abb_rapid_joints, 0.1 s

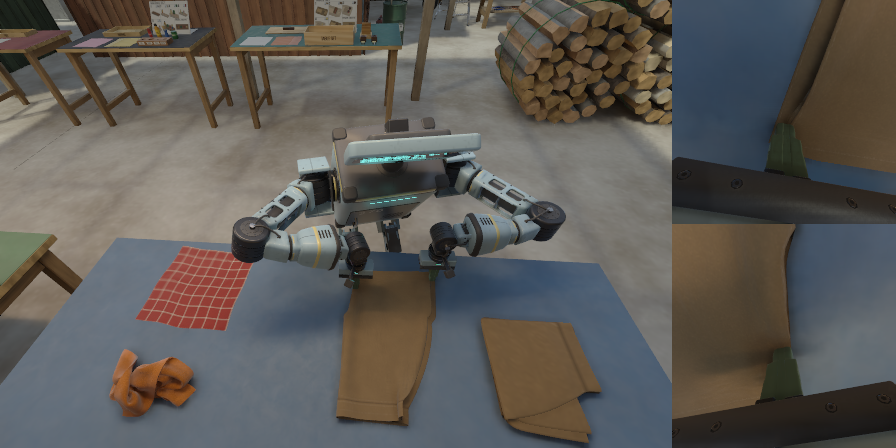R joints 140 41 -115 139 -92 72 109, 339 -158 816, 0 0 -100, -23 -97 0, 0. L joints 121 35 -94 133 84 -88 84, 360 114 817, 3 2 -100, -24 -97 -2, 0. Torso joints 323. Base. Camera 915 -290 1736, -69 9 -72, 17 99 -4
T_ROB_R: MoveAbsJ [139.5,41.1,-114.8,139.3,-91.9,71.8,109.3], vmax, fine, tool0;
T_ROB_R: g_MoveTo 0.0;
T_ROB_L: MoveAbsJ [120.5,35.0,-94.2,132.7,83.6,-88.3,84.0], vmax, fine, tool0;
T_ROB_L: g_MoveTo 0.0;
Set_torso [322.8];
Set_base [0.0,0.0,0.0];

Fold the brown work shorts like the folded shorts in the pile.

T_ROB_R: MoveAbsJ [141.0,41.8,-113.3,139.5,-89.3,72.9,106.1], vmax, fine, tool0;
T_ROB_R: g_MoveTo 0.5;
T_ROB_L: MoveAbsJ [122.2,34.6,-92.7,132.2,86.6,-89.7,81.9], vmax, fine, tool0;
Set_base [-0.1,0.1,0.0];
